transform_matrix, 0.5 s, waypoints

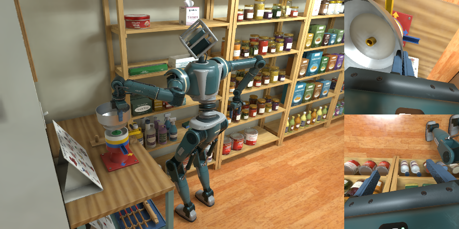R -4 -449 756, 0 0 -100, 0 100 0, 110. L 30 656 1100, 9 -2 -100, -96 26 -9, 2. Base. Camera -1064 1323 1751, 64 -62 -45, -69 -72 0
right matrix: -1.000 -0.001 -0.005 -0.004 -0.001 1.000 0.003 -0.449 0.005 0.003 -1.000 0.756; gripper: 0.110
left matrix: -0.260 -0.961 0.093 0.030 -0.966 0.259 -0.017 0.656 -0.008 -0.094 -0.996 1.100; gripper: 0.002
base: 0.000 0.000 0.000

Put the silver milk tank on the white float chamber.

left matrix: -0.259 -0.960 0.108 0.015 -0.966 0.259 -0.012 0.659 -0.017 -0.108 -0.994 1.062; gripper: 0.000
